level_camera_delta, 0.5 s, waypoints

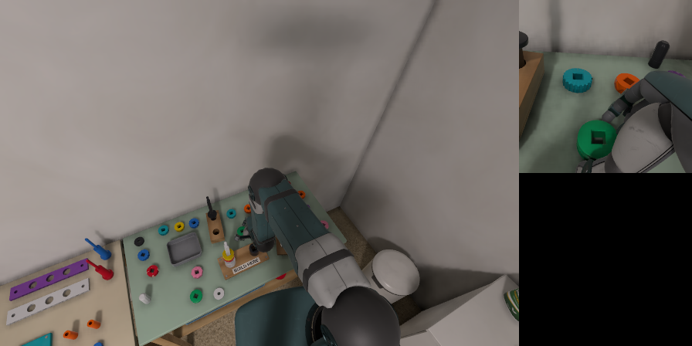R -75 1054 512, -46 88 6, 14 0 99, 35, tips 15 12 124, 15 81 125, 7 44 74. Base. Camera 1071, 0 78 63, 100 0 0

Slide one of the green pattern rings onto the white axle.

R500500500500500500488t500507500i500491500m500500500 B500500500
